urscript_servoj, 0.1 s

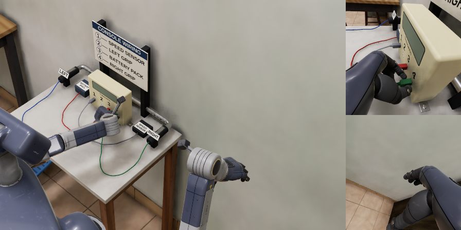R joints 39 73 -30 96 45 -116 19, 521 -281 425, 0 0 -100, 100 0 0, 96, tips 15 -12 123, 21 106 124, 4 106 125, -13 107 122, -28 104 102. L joints 29 42 -50 48 -23 -65 140, 661 409 62, 65 13 -75, 20 -98 1, 6, tips 16 -34 124, 15 -64 125, 7 -45 63, -10 -43 56, -22 -42 51. Torso joints 616. Base. Camera -234 -809 1662, 49 48 -73, 73 -68 4
servoj([0.6785, 1.2706, -0.5152, 1.6838, 0.7840, -2.0165, 0.3261]) # right
rq_move(0) # right
set_thumb([0.015, -0.012, 0.123]) # right
set_index([0.021, 0.106, 0.124]) # right
set_middle([0.004, 0.106, 0.125]) # right
set_ring([-0.013, 0.107, 0.122]) # right
set_little([-0.028, 0.104, 0.102]) # right
servoj([0.4991, 0.7287, -0.8666, 0.8434, -0.4009, -1.1357, 2.4481]) # left
rq_move(238) # left
set_thumb([0.016, -0.034, 0.124]) # left
set_index([0.015, -0.064, 0.125]) # left
set_middle([0.007, -0.045, 0.063]) # left
set_ring([-0.010, -0.043, 0.056]) # left
set_little([-0.022, -0.042, 0.051]) # left
set_torso([0.616])
set_base([0.000, 0.000, 0.0000])

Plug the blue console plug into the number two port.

servoj([0.5066, 0.7230, -0.8672, 0.8580, -0.4022, -1.1417, 2.4419]) # left
rq_move(223) # left
set_thumb([0.016, -0.027, 0.124]) # left
set_index([0.015, -0.066, 0.125]) # left
set_middle([0.007, -0.043, 0.069]) # left
set_ring([-0.010, -0.041, 0.061]) # left
set_little([-0.021, -0.039, 0.054]) # left
set_base([0.000, 0.000, -0.0005])
